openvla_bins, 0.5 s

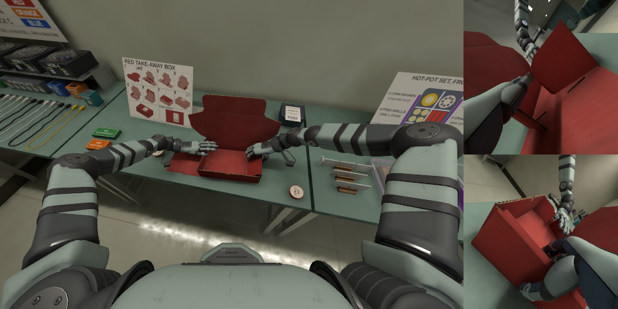R 107 26 687, -16 56 81, -98 -21 -4, 48, tips 13 9 104, 17 70 105, 4 70 105, -11 70 102. L -135 9 738, 47 47 75, -88 35 33, 24, tips 46 -88 63, 22 -120 81, 4 -129 85, -15 -122 81. Base. Head 0 54. Camera 1431, 0 -59 -81

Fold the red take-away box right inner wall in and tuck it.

127 130 130 127 131 126 150 128 129 128 128 128 128 128 128 128 128 127 128 128 128 128 128 128 128 79 128 128 128 128 128 128 128 128 128 128 128 128 128 128 128 128 128
